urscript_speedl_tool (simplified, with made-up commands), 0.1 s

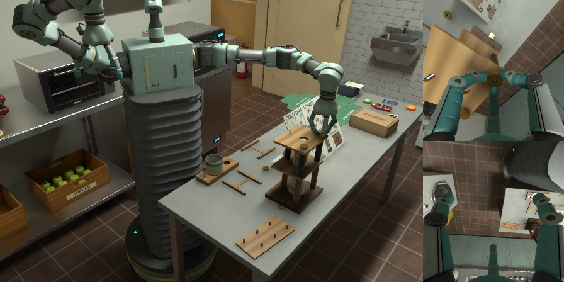R -356 394 1130, 0 100 0, 92 0 38, 142, tips 0 -82 147, 71 41 147, -71 41 147. L 435 701 1253, 0 100 -1, 93 0 37, 22, tips 0 22 145, 12 -13 145, -16 -8 145. Base. Camera 1001, 0 51 86, 100 1 0

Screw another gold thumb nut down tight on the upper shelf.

right: speedl(in_tool([0.000, 0.000, 0.000, 0.00, 0.00, 0.00]), a=5)
right: rq_move(0)
right: set_thumb([0.000, 0.000, 0.000])
right: set_index([0.000, 0.000, 0.000])
right: set_middle([0.000, 0.000, 0.000])
left: speedl(in_tool([0.005, -0.003, 0.000, 0.02, -0.01, 1.85]), a=5)
left: rq_move(242)
left: set_thumb([0.000, 0.000, 0.000])
left: set_index([0.000, 0.000, 0.000])
left: set_middle([0.000, 0.000, 0.000])
set_base([0.000, 0.000, 0.00])
